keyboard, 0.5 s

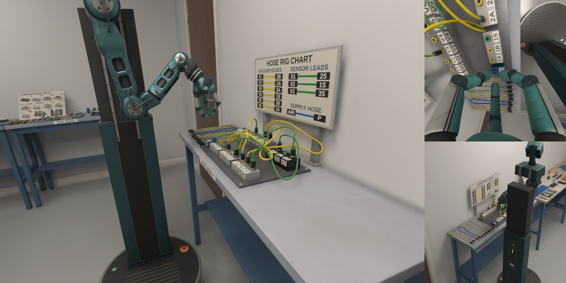R -22 167 941, 16 98 13, -92 11 37, 18, tips 0 -17 152, 15 9 152, -15 9 153. Base. Camera 1230, -2 30 95, 100 6 0

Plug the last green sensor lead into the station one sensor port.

B -144 0 0.1
